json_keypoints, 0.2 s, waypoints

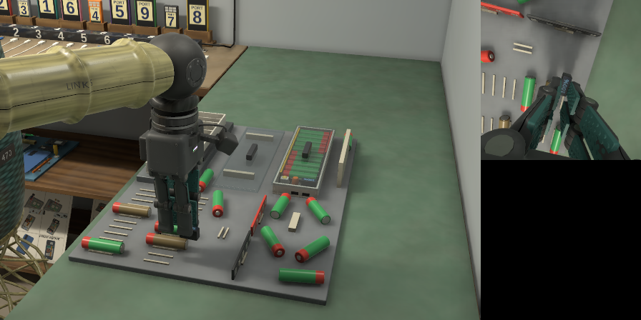R 614 -176 75, 0 -1 -100, -7 -100 1, 11. Camera 879 -876 541, -22 87 -44, 97 25 1
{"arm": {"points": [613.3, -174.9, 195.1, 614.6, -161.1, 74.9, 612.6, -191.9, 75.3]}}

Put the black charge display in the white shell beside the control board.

{"arm": {"points": [604.2, -138.8, 205.3, 608.2, -133.4, 85.1, 600.9, -152.1, 85.6]}}
